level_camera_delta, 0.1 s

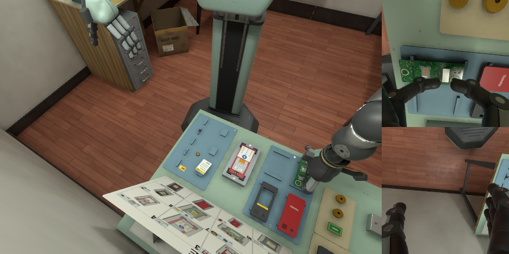R -258 374 554, 0 100 0, 93 0 -36, 126, tips 0 -75 145, 23 74 147, 0 74 147, -23 74 147. L 332 632 209, 0 100 1, -49 1 -87, 13, tips 0 17 129, 23 -102 129, 0 -14 130, -23 -103 129. Base. Camera 660, -4 84 54, 100 5 0

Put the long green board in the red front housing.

R500500500500500500500i500500500m500500500r500500500 L500511500499500500501t500500500i500500500m500500500r500500500 B500500500
